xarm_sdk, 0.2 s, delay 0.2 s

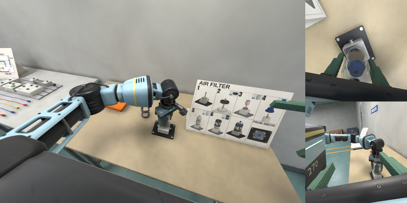R 342 -231 1226, 6 100 -7, 99 -5 9, 110. L 494 47 951, 1 0 -100, -79 62 -1, 60. Base. Head 15 42. Camera 141 22 1409, 71 20 -67, 26 -96 0
right.set_servo_cartesian([341.8, -230.8, 1226.0, 125.5, -83.3, 141.3])
right.set_gripper_position(850)
left.set_servo_cartesian([494.3, 46.9, 950.6, -179.7, 0.1, -128.1])
left.set_gripper_position(461)
base.move(0.0, 0.0, 0.0)
head.move(15.3, 42.2)

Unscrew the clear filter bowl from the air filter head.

right.set_servo_cartesian([341.7, -230.8, 1226.1, 125.5, -83.3, 141.3])
left.set_servo_cartesian([495.0, 47.0, 950.6, -180.1, 0.3, -177.6])
base.move(-0.1, 0.0, 0.0)
head.move(15.2, 42.2)
